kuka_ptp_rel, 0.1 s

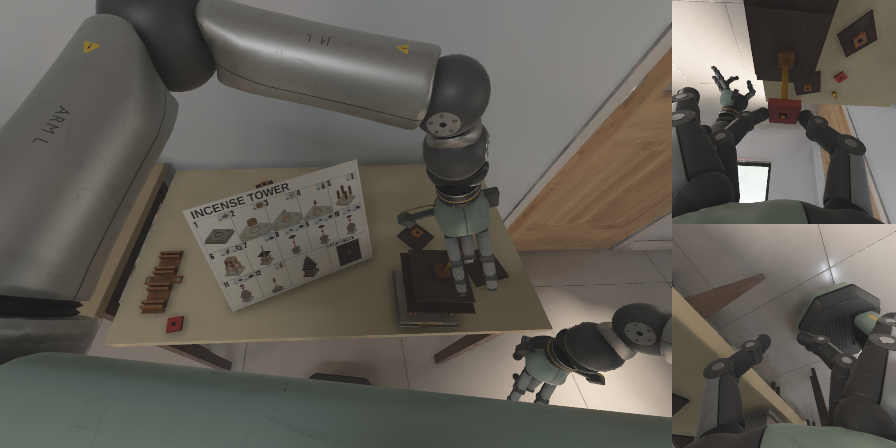R joints 65 85 -115 120 -45 -24 -49, 262 -420 5, 0 1 -100, -96 28 0, 30, tips 0 -25 145, 23 101 131, 0 23 146, -23 100 131. L joints 105 -1 -98 100 -57 7 20, 414 -206 300, 2 -39 -92, 100 8 -1, 33, tips 0 26 145, 23 -93 136, 0 -25 147, -23 -93 136. Torso joints 805. Base. Camera 126 3 741, 57 5 -82, 9 -100 0

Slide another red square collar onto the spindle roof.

R: GRIP(29.2)
L: GRIP(17.9)
